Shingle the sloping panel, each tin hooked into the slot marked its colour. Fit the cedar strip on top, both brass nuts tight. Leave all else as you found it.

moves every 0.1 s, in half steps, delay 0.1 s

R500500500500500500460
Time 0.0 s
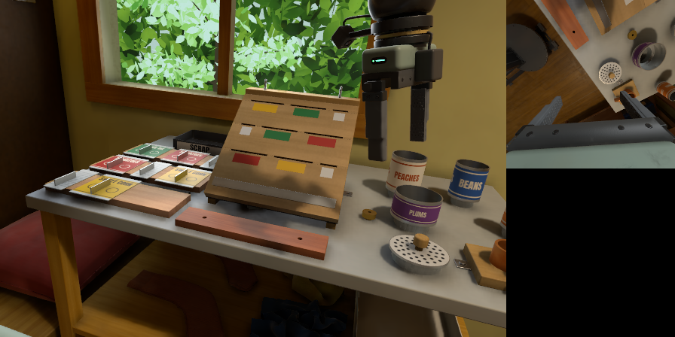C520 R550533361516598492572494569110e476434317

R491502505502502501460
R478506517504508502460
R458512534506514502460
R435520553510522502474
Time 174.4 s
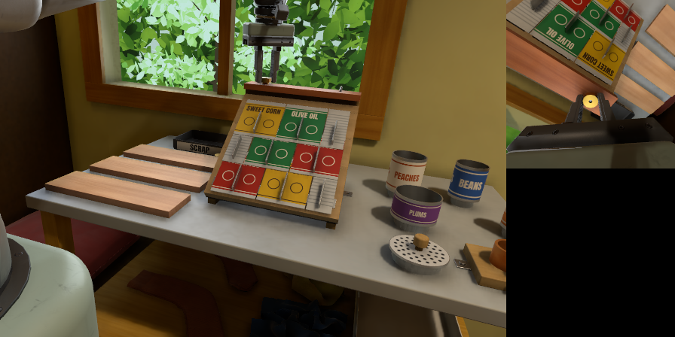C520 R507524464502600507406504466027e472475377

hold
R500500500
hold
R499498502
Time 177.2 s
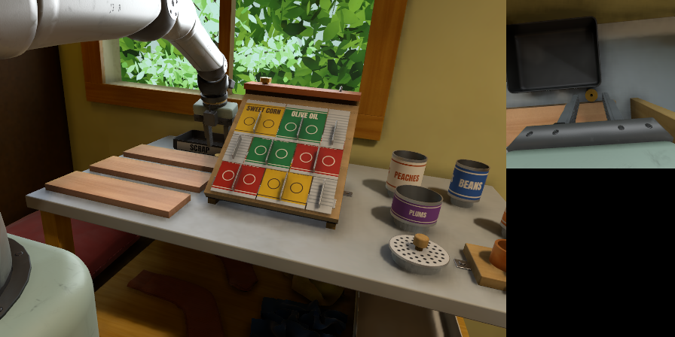C520 R479573484509596526595500469044e458492383

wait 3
R502508501
R505520504
R505532504
R505536504
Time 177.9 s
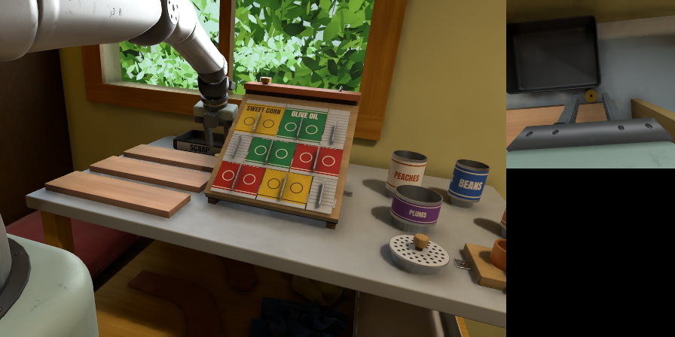C520 R479576485509596526595500469044e459497384

R503528503
R502520501
hold
R500502500
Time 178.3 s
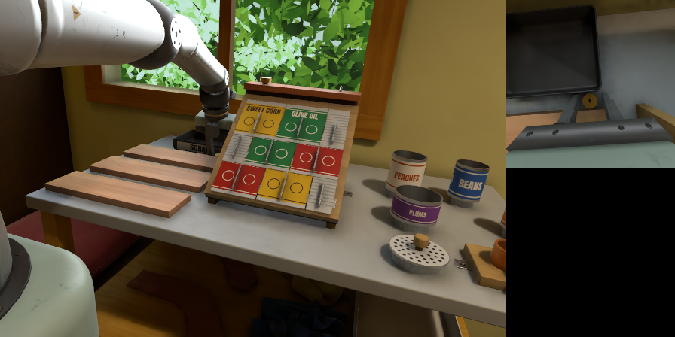C520 R480582485509596526595500469044e459502384

R500500500499500502460
R500500500499500502460
R500500500500500500471
hold
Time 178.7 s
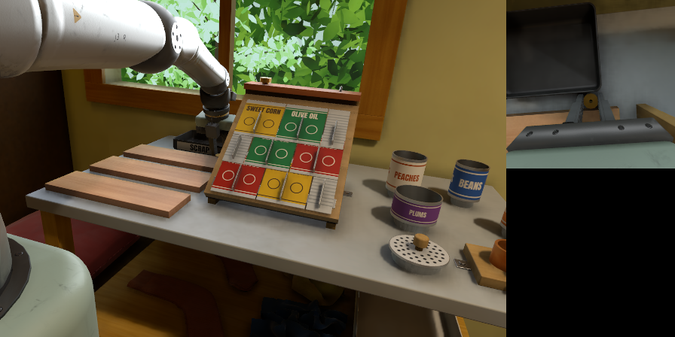C520 R480582485508596526595500469025e460503384

hold
hold
R500482500
R500460500
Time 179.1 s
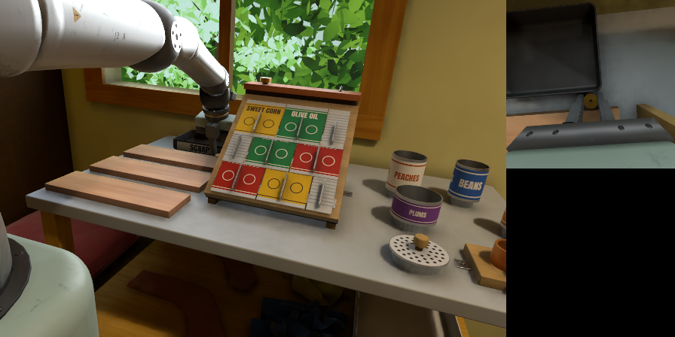C520 R480582485508596526595500469025e459501384

R498428499
R496406498500502500500
R494392498500504500500
R495390496500506500500
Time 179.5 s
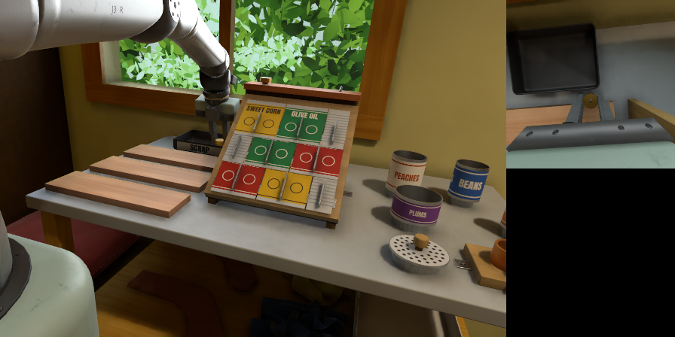C520 R479564485509596526595500468025e458486383

R493388495498508499500
R491388496497508501500
R493390495499508502500
R501392492500510500500
